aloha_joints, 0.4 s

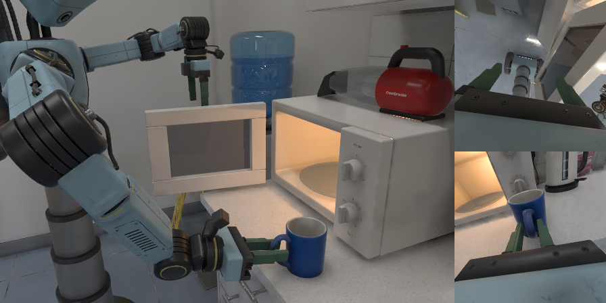R joints 58 85 -118 103 -66 -57 -26, 405 -520 54, 98 -13 -16, -13 -99 0, 28. L joints 97 13 -82 91 -83 99 -101, 422 0 271, 0 0 -100, 0 -100 0, 110. Torso joints 396. Camera 105 -1023 458, 35 88 -32, 92 -38 -3
[1.697, 0.227, -1.438, 1.590, -1.443, 1.728, -1.760, 1.00, 1.010, 1.478, -2.067, 1.803, -1.147, -0.998, -0.450, 0.26, 0.396]

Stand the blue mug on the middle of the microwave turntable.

[1.697, 0.226, -1.438, 1.589, -1.443, 1.728, -1.760, 1.00, 1.010, 1.477, -2.066, 1.802, -1.147, -0.998, -0.450, 0.00, 0.396]
